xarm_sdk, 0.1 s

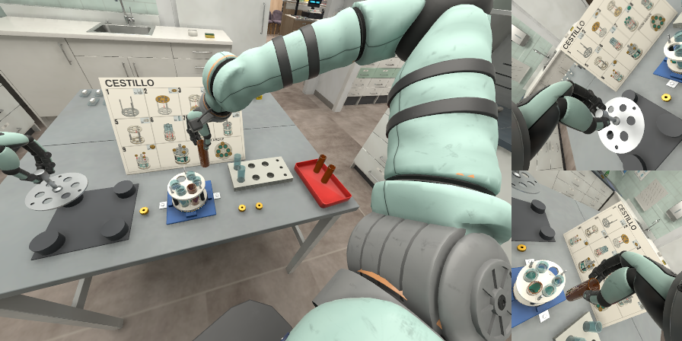R 505 -185 202, 0 1 -100, 99 17 1, 20, tips 11 23 104, 20 55 106, 6 56 105. L 571 119 201, 0 0 -100, -87 50 0, 10, tips 13 -27 105, 21 -50 105, 4 -50 105. Base. Camera 142 -52 495, 52 -47 -71, -60 -79 9
right.set_servo_cartesian([504.6, -185.1, 202.3, 179.7, -0.5, 99.8])
right.set_gripper_position(206)
right.move_thumb(11.3, 23.2, 104.2)
right.move_index(19.8, 54.6, 105.6)
right.move_middle(5.5, 56.2, 105.3)
left.set_servo_cartesian([570.8, 119.3, 201.1, -179.9, 0.0, -119.8])
left.set_gripper_position(111)
left.move_thumb(13.4, -26.6, 104.5)
left.move_index(20.5, -49.8, 105.2)
left.move_middle(4.5, -49.6, 105.2)
base.move(0.0, 0.0, 0.0)

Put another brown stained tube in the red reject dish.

right.set_servo_cartesian([485.9, -237.2, 199.7, 180.0, -0.3, 99.7])
right.set_gripper_position(52)
right.move_thumb(13.3, 31.2, 102.2)
right.move_index(19.1, 50.4, 104.6)
right.move_middle(5.4, 53.2, 104.3)
left.set_servo_cartesian([570.8, 118.6, 202.3, -179.9, 0.0, -119.7])
left.set_gripper_position(0)
left.move_thumb(13.8, -36.4, 101.9)
left.move_index(19.1, -43.5, 103.6)
left.move_middle(4.5, -45.7, 103.3)
